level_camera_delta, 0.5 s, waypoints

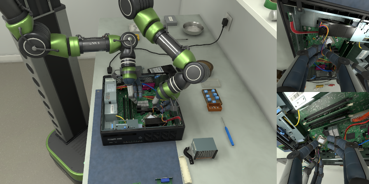R -8 672 644, 24 94 -24, 24 19 95, 23, tips 0 -20 145, 12 19 147, -12 19 147. L 94 668 585, -14 97 17, -98 -12 -14, 0, tips 0 3 146, 12 -3 147, -12 -3 147. Camera 1578, 0 70 71, 100 0 0

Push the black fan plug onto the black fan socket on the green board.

R500500500500500500501t500500500i500500500m500500500 L485497495504474508500t500492496i500507497m500508496
